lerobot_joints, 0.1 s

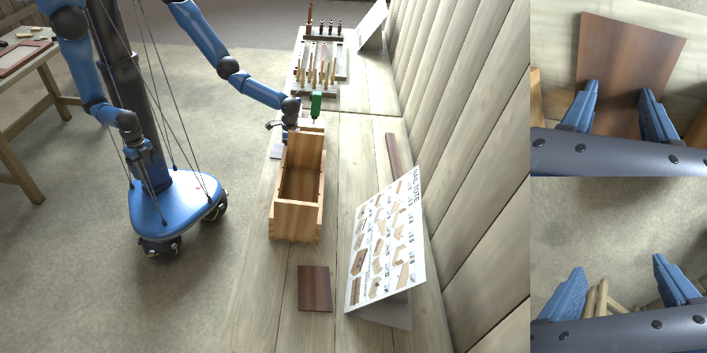R joints 6 -20 130 0 -103 -6, 327 -244 80, 13 -1 -99, 0 100 -1, 80. L joints 5 39 44 0 -82 25, 642 269 20, 1 1 -100, -50 87 0, 50. Torso joints 676. Base. Camera 1316 -701 993, -46 55 -69, 77 64 -1
{"right_j1.pos": 6.5, "right_j2.pos": -19.8, "right_j3.pos": 129.8, "right_j4.pos": 0.1, "right_j5.pos": -102.9, "right_j6.pos": -6.3, "right_grip.pos": 85, "left_j1.pos": 5.3, "left_j2.pos": 38.6, "left_j3.pos": 43.9, "left_j4.pos": -0.2, "left_j5.pos": -81.9, "left_j6.pos": 24.6, "left_grip.pos": 53, "t1.pos": 676.5, "forward.pos": 0.0, "left.pos": 0.0, "turn_left.pos": 0.0}

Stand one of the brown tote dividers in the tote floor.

{"right_j1.pos": 6.0, "right_j2.pos": -19.3, "right_j3.pos": 129.5, "right_j4.pos": -0.1, "right_j5.pos": -103.2, "right_j6.pos": -6.0, "right_grip.pos": 85, "left_j1.pos": 5.4, "left_j2.pos": 39.2, "left_j3.pos": 41.0, "left_j4.pos": 0.0, "left_j5.pos": -80.4, "left_j6.pos": 24.5, "left_grip.pos": 53, "t1.pos": 676.0, "forward.pos": -27.9, "left.pos": -16.3, "turn_left.pos": 0.0}
